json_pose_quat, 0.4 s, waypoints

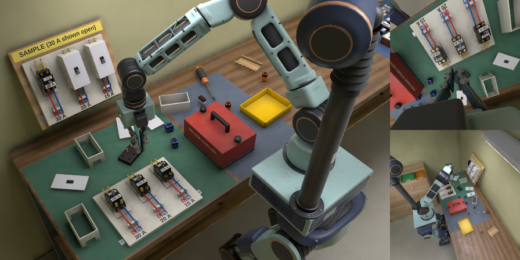R 403 342 945, 1 0 -100, 20 98 0, 7. Base. Camera -398 763 1920, 55 -44 -71, -62 -79 1
{"arm": {"position": [0.403, 0.342, 0.945], "rotation": [0.003, 0.100, 0.995, 0.000], "gripper": 0.007}, "base": [0.000, 0.000, 0.000]}

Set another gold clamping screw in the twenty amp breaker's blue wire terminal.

{"arm": {"position": [0.323, 0.376, 0.916], "rotation": [0.000, 0.006, 1.000, 0.001], "gripper": 0.001}}
